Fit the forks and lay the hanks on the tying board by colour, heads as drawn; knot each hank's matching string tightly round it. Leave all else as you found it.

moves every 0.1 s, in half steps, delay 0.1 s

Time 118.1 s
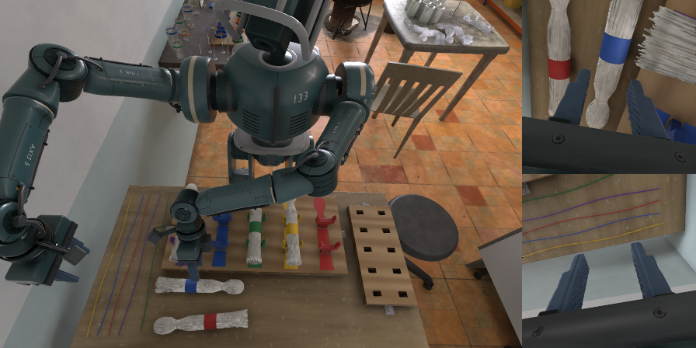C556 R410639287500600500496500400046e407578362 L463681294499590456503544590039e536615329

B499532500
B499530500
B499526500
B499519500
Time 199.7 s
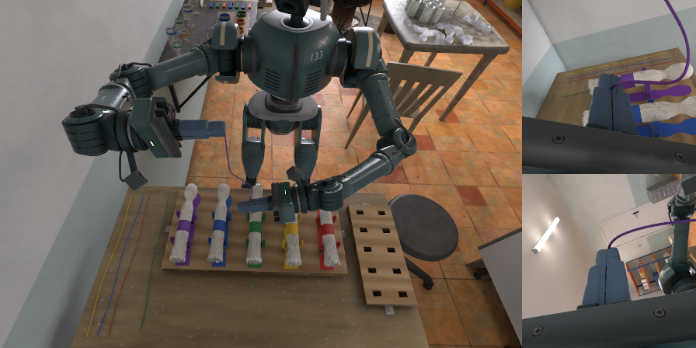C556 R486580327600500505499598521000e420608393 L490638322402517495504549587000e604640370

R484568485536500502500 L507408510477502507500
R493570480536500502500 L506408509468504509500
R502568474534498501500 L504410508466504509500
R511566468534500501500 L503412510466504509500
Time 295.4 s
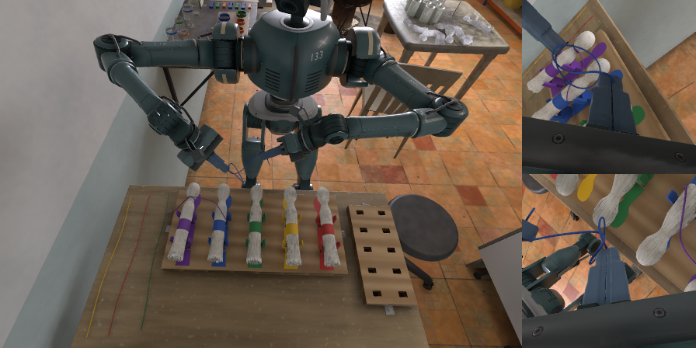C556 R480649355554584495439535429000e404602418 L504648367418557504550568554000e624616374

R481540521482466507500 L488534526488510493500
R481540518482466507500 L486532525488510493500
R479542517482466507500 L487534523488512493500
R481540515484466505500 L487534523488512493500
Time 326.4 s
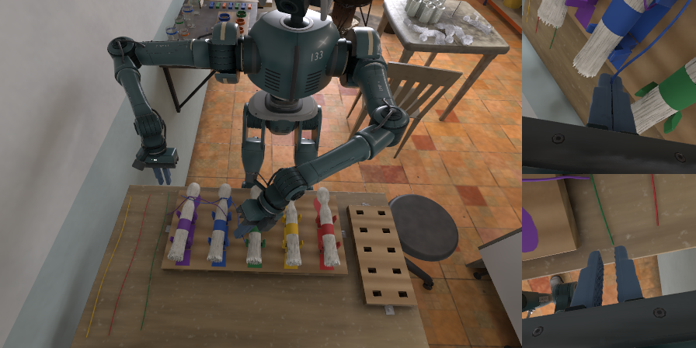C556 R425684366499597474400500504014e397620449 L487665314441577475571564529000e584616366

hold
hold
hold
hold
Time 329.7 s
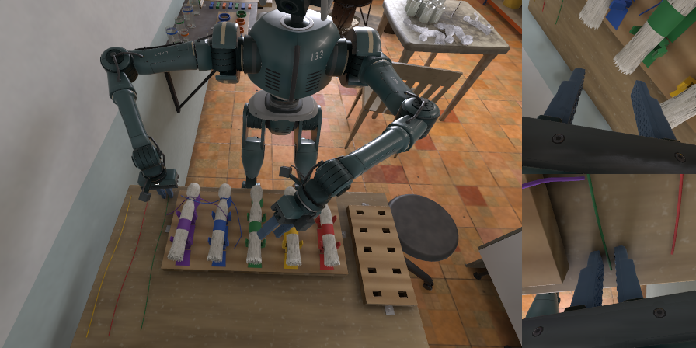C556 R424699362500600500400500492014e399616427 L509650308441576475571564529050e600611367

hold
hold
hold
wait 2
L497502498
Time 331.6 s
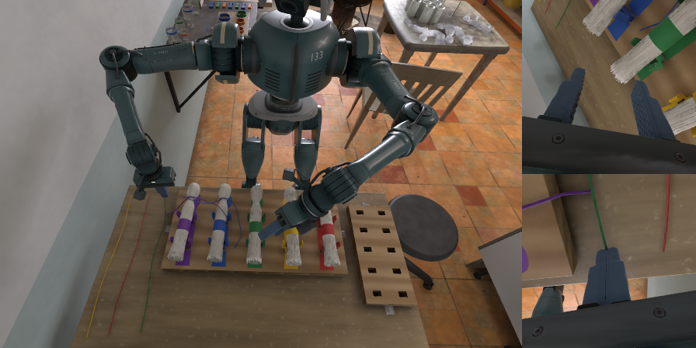C556 R425689358501600498400501493000e399615428 L507651309434573483561565545050e601615367

R499400492492504491500 L479508514528486519500
R500398493490504493500 L480506513530486520500
R500394493490504493500 L482506511530486520500
R499394494493504492500 L479506511528488519500
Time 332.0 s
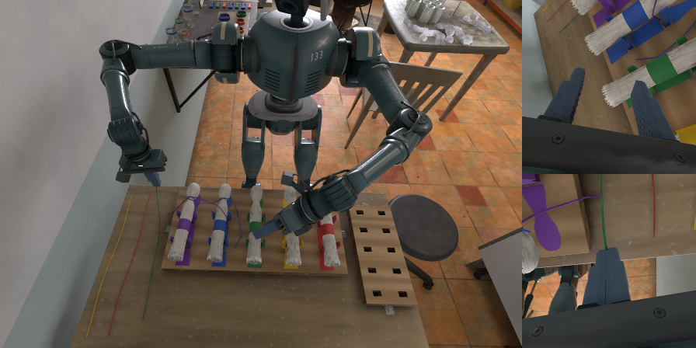C556 R425668357507599491400507496000e398613433 L503653312425566491546561565050e600620366

R497392490493504492500 L479508511528488519500
R500392487493504492500 L480508513530486520500
R502392484490504493500e506470489 L482506511530486520500
R505390481490504493500 L482506511528486519500
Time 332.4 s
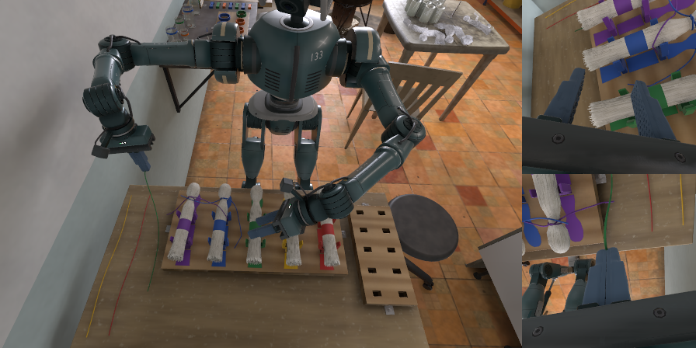C556 R424645355512598485401512498000e398610433 L498654314417556497531550581050e599626367

R507394478490504493500 L482504511527486521500
R511400473493504492500 L482506511528488519500
R514402465492504494500 L483506509530488520500
R519404459490504493500 L481504508530486520500
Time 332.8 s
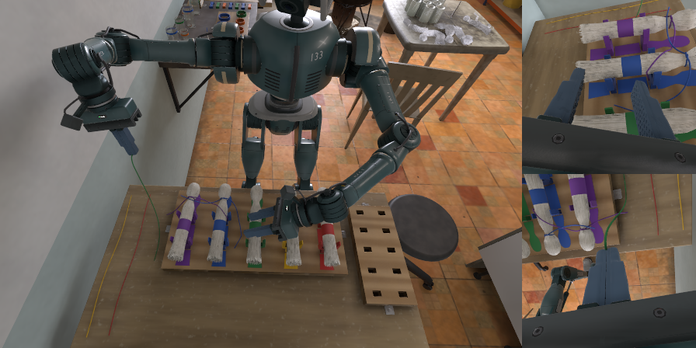C556 R426622351518596478402518500000e401603428 L495655317410544499516535592050e600633368

R524408458490502487500e526454462 L483506509528486519500
R529410459488500476500e526458469 L483506509528486519500
R534414463487498470500 L483506509527488521500
R539412469487496467500 L483506509528488519500
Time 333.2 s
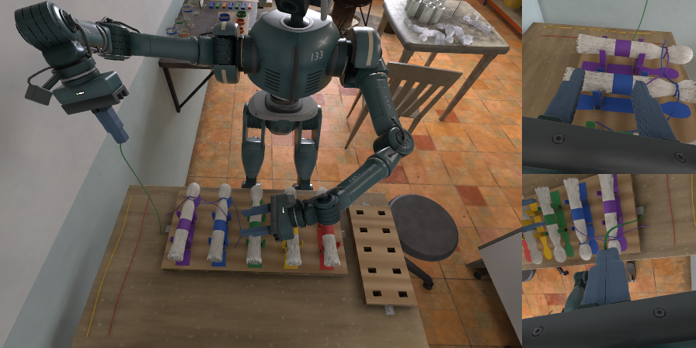C556 R431602342527592471404528500000e406593420 L491656319405530498503515599050e600639369

R545414477487496467500 L485504506522490514500
R549416485485498466500
R554422488485498466500
R556428490488498466500 L500498500500500500500
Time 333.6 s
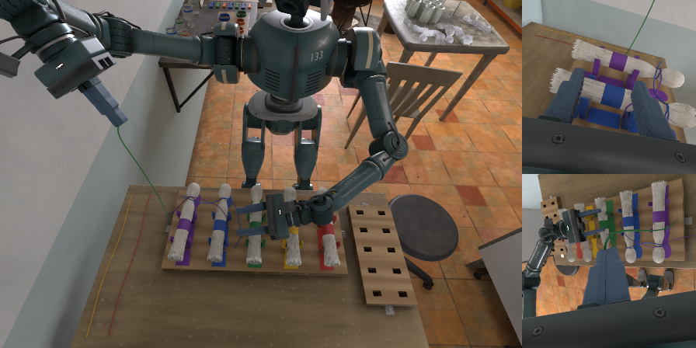C556 R440584337549579464414550494000e411588415 L488657320402521496495500600050e599645371

R559440485493494467500
R560452478499492469500
R560466470506490469500
R563476467510486470500
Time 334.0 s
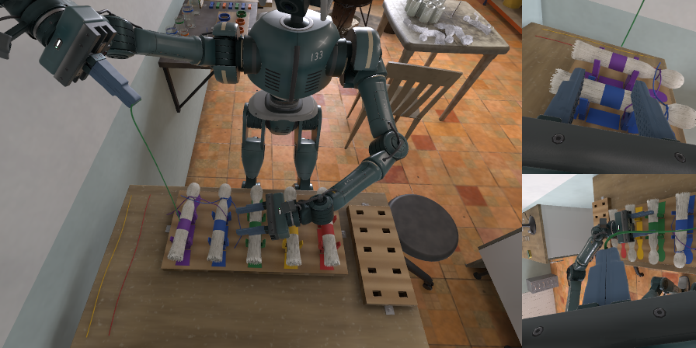C556 R452570334568563462429569488000e415586410 L488657320402521496495500600050e599644371

R565488467510486470500
R566496473510486470500
R566500483512486471500e519514472
R569502495512486471500
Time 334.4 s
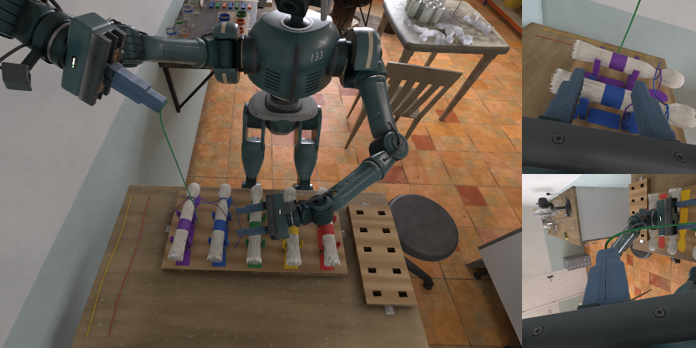C556 R466567327584549474447584487000e422587400 L488657320402521495495500600050e599644371

R570504501512486471500 L502500501
R566506503510486470500
R561504499510486470500 L500502500
R552502497512486471500
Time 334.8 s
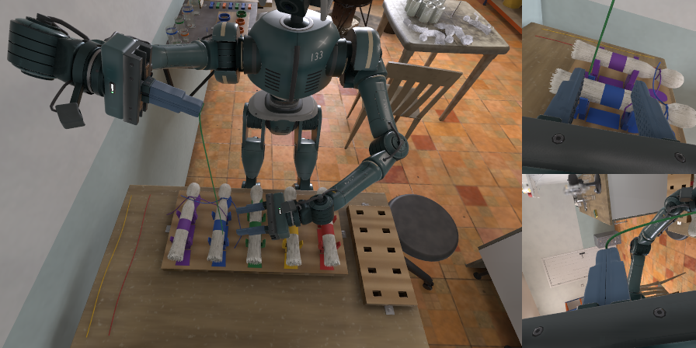C556 R481568327594531487467594490000e423592396 L488657320402521496495500600050e599644371

R544500498512486471500
R537500498511486468500
R528502499511488473500
R523504500507490480500
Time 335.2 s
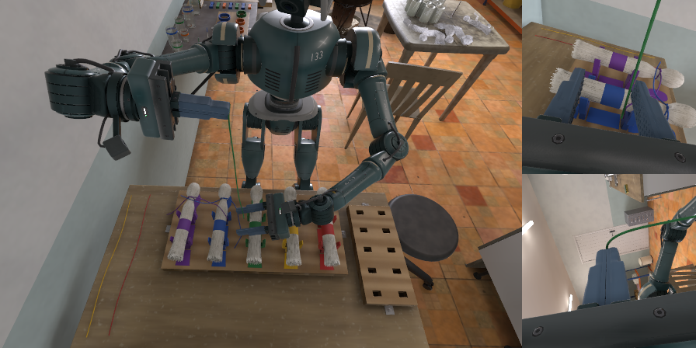C556 R491568326599510499490599496000e425599391 L488657320402521496495500600050e599645371

R514502501504494488500
R506502499502498494500
hold
hold
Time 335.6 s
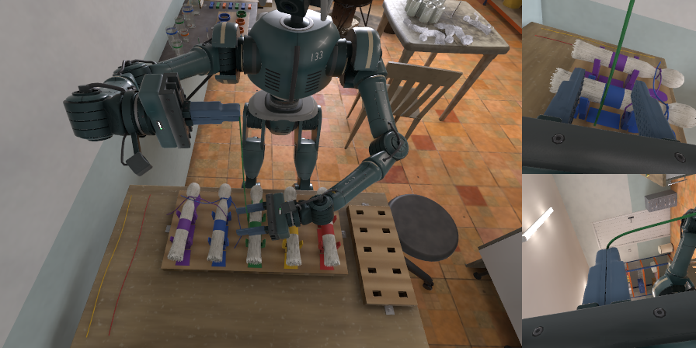C556 R494568326600500504500600500000e426603389 L488657320402521496495500600050e599645371

hold
hold
hold
L500498503
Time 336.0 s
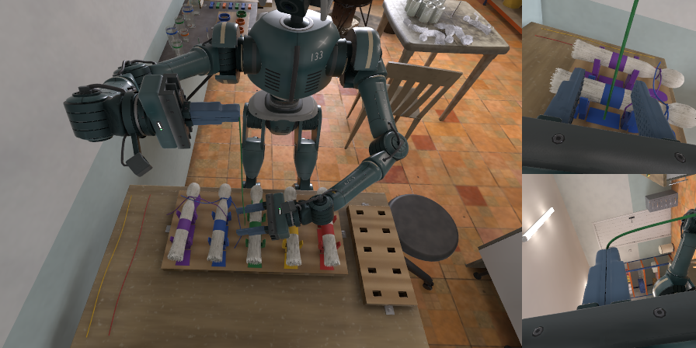C556 R494568326600500504500600500000e426603389 L488657320402521496495500600050e599645371

hold
hold
hold
hold
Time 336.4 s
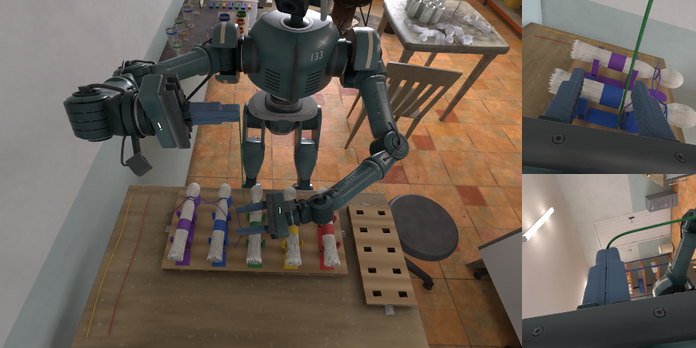C556 R494568326600500504500600500000e426603389 L488657320402521496495500600050e600644371

hold
hold
hold
hold
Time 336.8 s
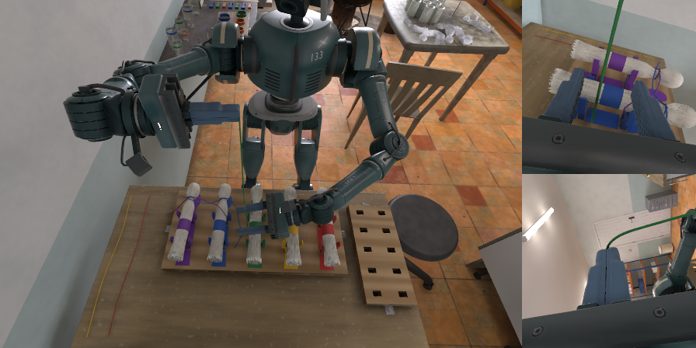C556 R494568326600500504500600500000e426603389 L488657320402521496495500600050e600644371

hold
hold
hold
hold
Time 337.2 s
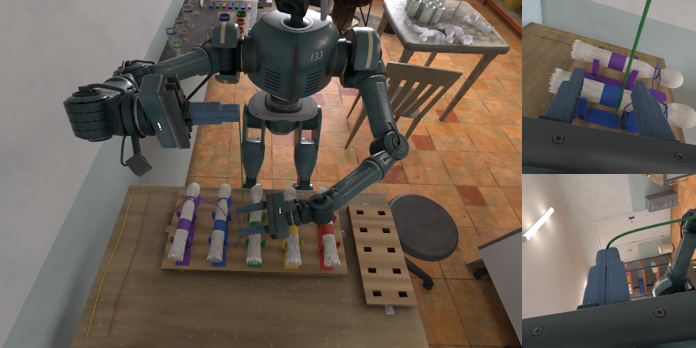C556 R494568326600500504500600500000e426603389 L488657320402521496495500600050e600644371

hold
hold
hold
hold
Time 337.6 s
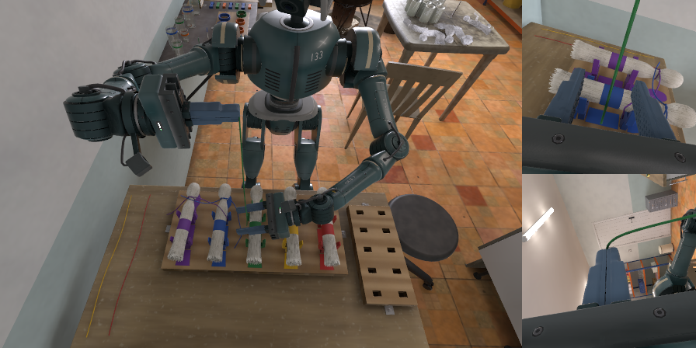C556 R494568326600500504500600500000e426603389 L488657320402521496495500600050e600644371

hold
hold
hold
hold
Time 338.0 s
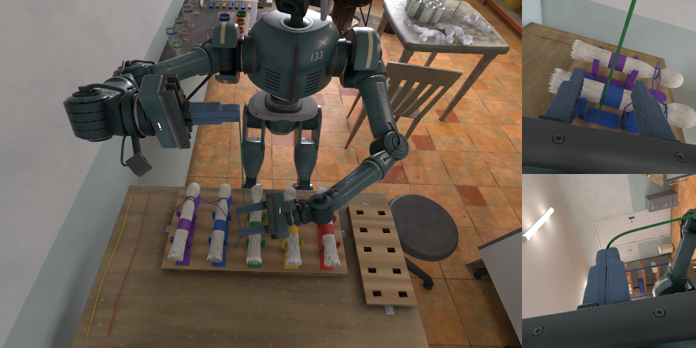C556 R494568326600500504500600500000e426603389 L488657320402521496495500600050e600644371

L500500500500500500460
L500500500500500500460
L500500500500500500460
L500500500500500500464
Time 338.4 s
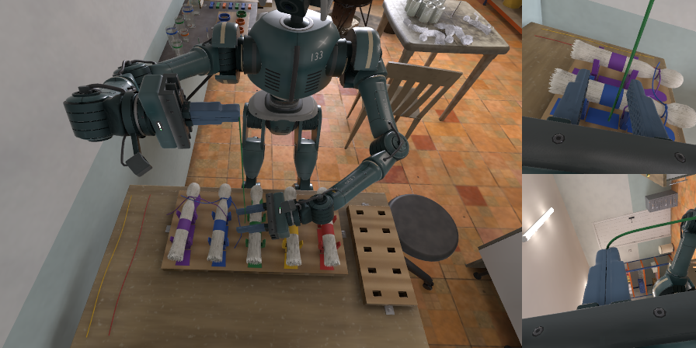C556 R494568326600500504500600500000e426603389 L488657320402521496495500600036e600644371

hold
hold
hold
hold
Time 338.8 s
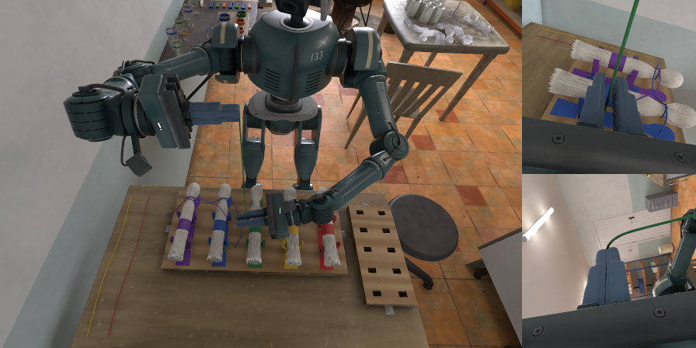C556 R494568326600500504500600500000e426603389 L488657320402521496495500600007e600644371

hold
hold
L500500500494502501500
L500500500480504500500
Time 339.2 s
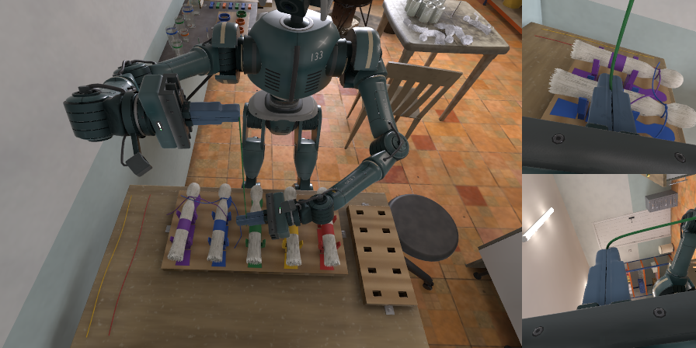C556 R494568326600500504500600500000e426603389 L488657320402521496495500600000e600644371

L500498500468506499500e500500500
L500494500461508498500
L501490498461510498500
L500488500461510498500
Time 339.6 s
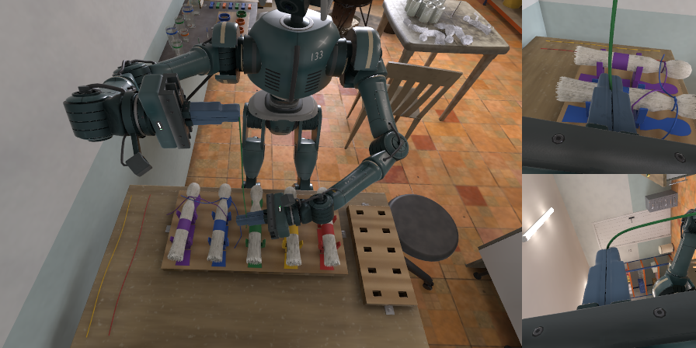C556 R494568326600500504500600500000e426603389 L488656320402521495500520598000e600645371

R496508502504500501500 L500476500466506499500
R482526504514498501500 L504456505479504501500
R468544506523498500500 L510436507486502505500
R458558506530500500500 L510422510488502506500
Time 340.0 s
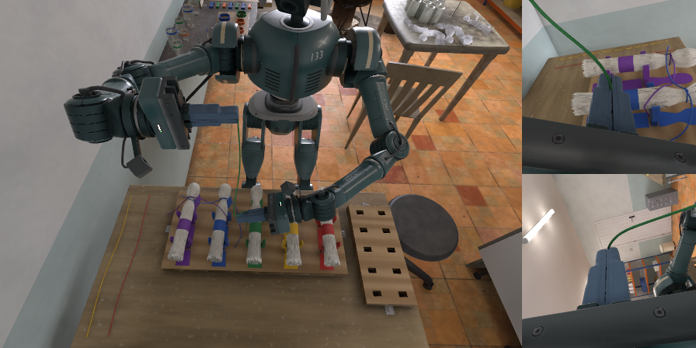C556 R493571326600500505500600504000e425604390 L489651321402520495504543590000e600644371

R458566503536500502500 L512410511488502506500
R463568499536500502500 L510406513487502507500
R473570492535500504500 L509408512484504508500
R484570485536500502500e495518504 L507408510474504508500
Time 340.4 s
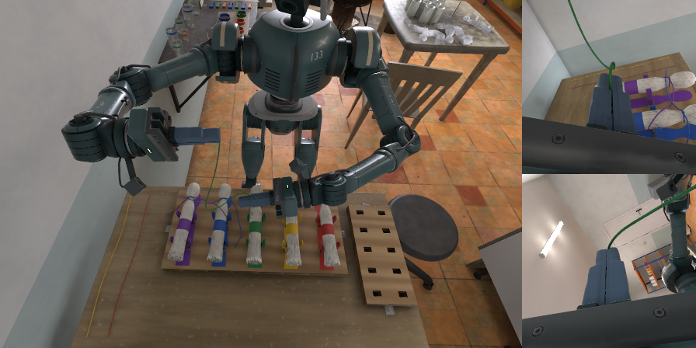C556 R484584327600500505499596528000e419610394 L491632323401515495503551586000e605637370

R494568478534500501500e504512495 L506408509468504509500
R503568472533500503500e514520485 L504410508466504509500
R511566468533500503500e523520477 L504412508466504509500e499468494
R521558463536500502500 L501418508470502510500e495472494
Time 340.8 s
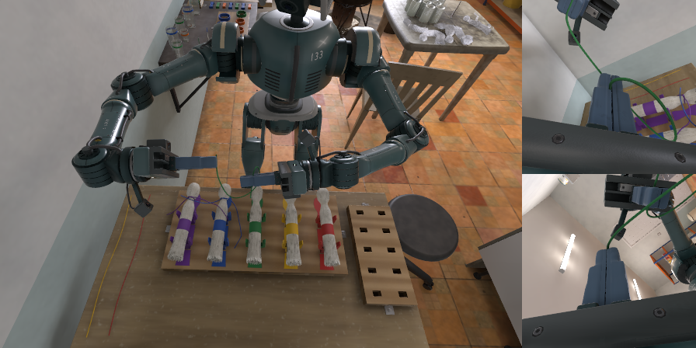C556 R482599322600500505498585552000e420614393 L492613325400508495502569573000e606631369

R535542461533500503500 L499430504478500509500
R559528462532500501500 L498446499490500507500
R581516469529500502500 L498458493501500506500
R595506484523500503500 L497476490509500504500
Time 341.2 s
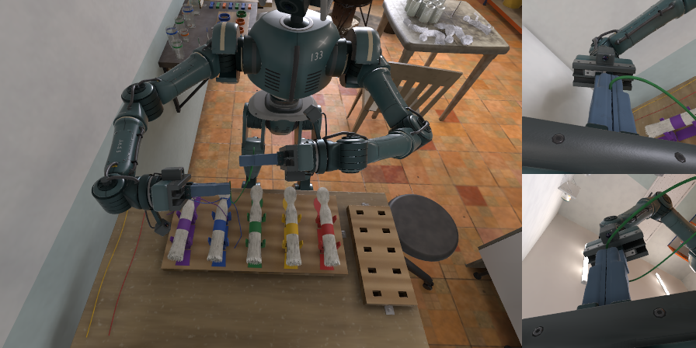C556 R490609314600500505496570572000e428617386 L492598326400501495498580560000e605626368

R594500499517500501500 L499488482513500503500
R575500504513502500500 L500496467519500502500
R549500502507502500500 L500500447524500501500
R520500500 L503512427530500500500
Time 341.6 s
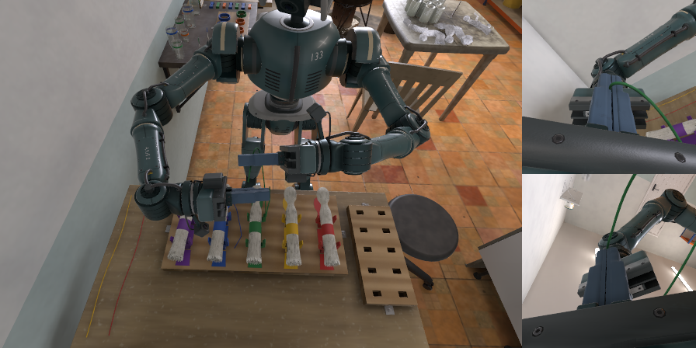C556 R509609313600500505496559581000e433617382 L492594322400500496497574568000e601624367

R506500499502500501500 L503528420534500501500
R500500500 L501548426536498502500
L498564443536498502500
L495582464536500502500
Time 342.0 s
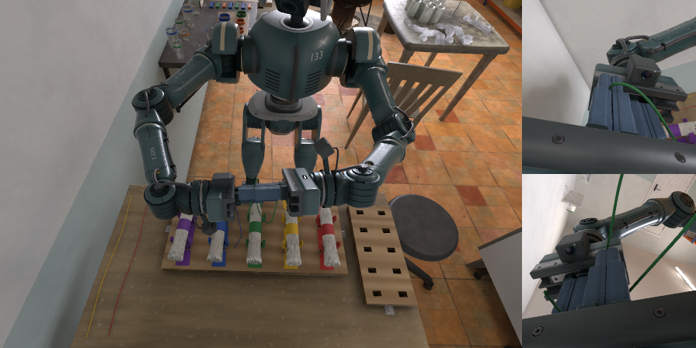C556 R511609313600500505496557582000e434617382 L492600306400500496496555583000e590623366

L493582482532500501500
L493570492524498501500
L494548498517498501500
L497524500
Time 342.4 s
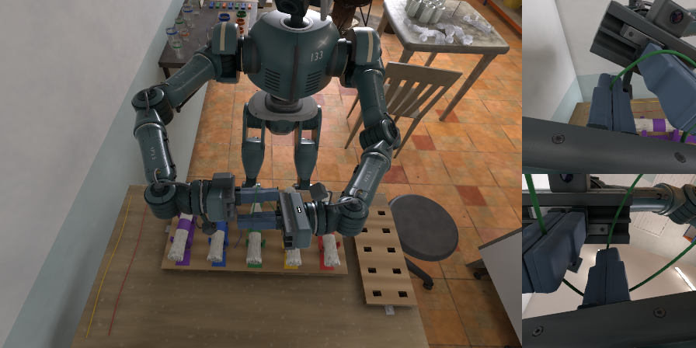C556 R511609313600500505496557582000e434617382 L491616301400500496496534594000e585630367

L500508500
hold
hold
hold
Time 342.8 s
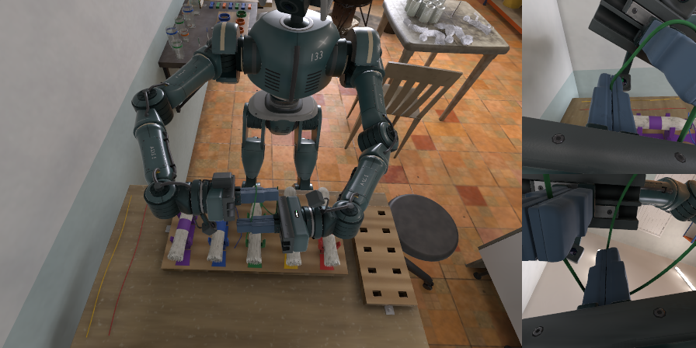C556 R511609313600500505496557582000e434617382 L491619301400500495495531595000e585631367

hold
hold
hold
hold
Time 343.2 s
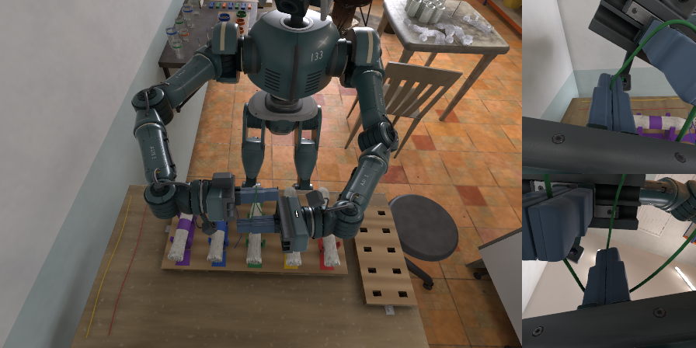C556 R511609313600500505496557582000e434617382 L491619301400500495495531595000e585631367

hold
hold
hold
hold
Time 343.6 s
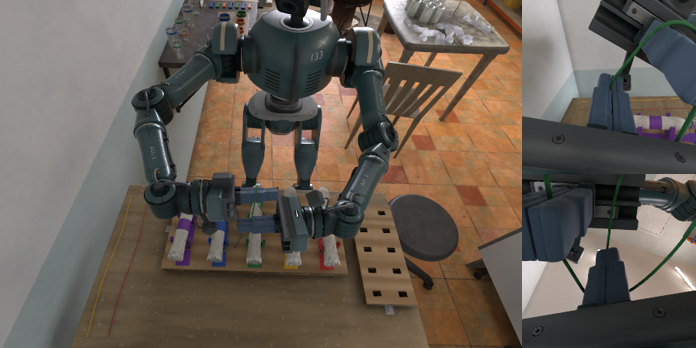C556 R511609313600500505496557582000e434617382 L491619301400500495495531595000e585631367

hold
L500500500500500500516
hold
hold
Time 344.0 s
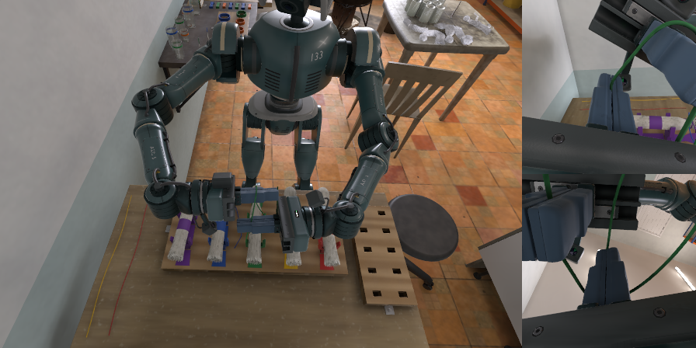C556 R511609313600500505496557582000e434617382 L491619301400500495495531595004e585631367

hold
L504500501503500500500
L526500502510500500500
L552500502517500501500
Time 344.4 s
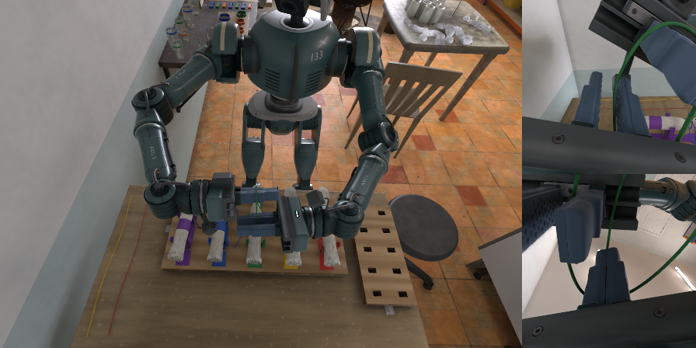C556 R511609313600500505496557582000e434617382 L491619301400500495495530595016e585631367

R501500498500506500500 L569502502522500501500
R501500496500516500500 L571502506524500501500
R499500494500526500500 L566502513523500503500
R498500493498532499500 L559502518519500502500
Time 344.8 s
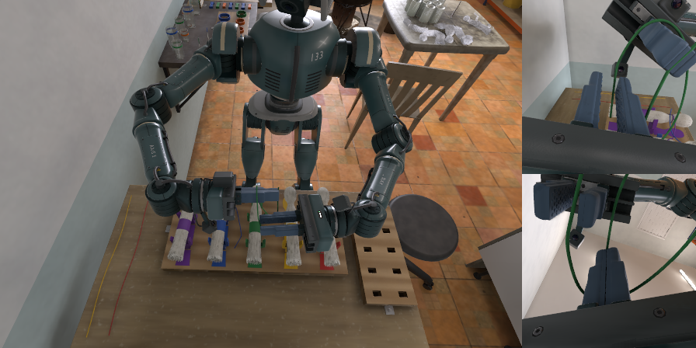C556 R512609312600500499500557582000e431617383 L504619302400500495495516599016e598634368

R498502493500534500500 L544504521514498501500
R498502493500534500500 L527502523510494500500e557506518
R498500493500534500500 L514502528507488500500
R496500492500536500500 L509500532504486501500
